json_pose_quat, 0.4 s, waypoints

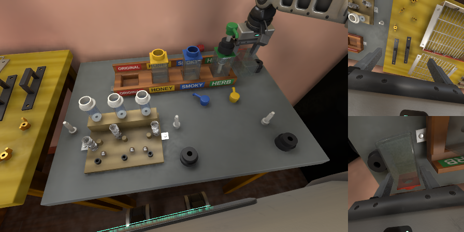R 572 -367 834, 11 -1 -99, 4 100 0, 64. L 412 372 1106, 0 0 -100, 0 100 0, 110. Base. Head -11 56. Camera 110 -14 1209, 55 -11 -83, -20 -98 0
{"right": {"position": [0.572, -0.367, 0.834], "rotation": [0.053, 0.017, 0.998, -0.002], "gripper": 0.064}, "left": {"position": [0.412, 0.372, 1.106], "rotation": [0.000, -0.001, 1.000, 0.000], "gripper": 0.110}, "base": [0.000, 0.000, 0.000], "head": [-0.199, 0.979]}

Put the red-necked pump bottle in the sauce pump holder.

{"right": {"rotation": [0.049, 0.018, 0.999, -0.001], "gripper": 0.061}}
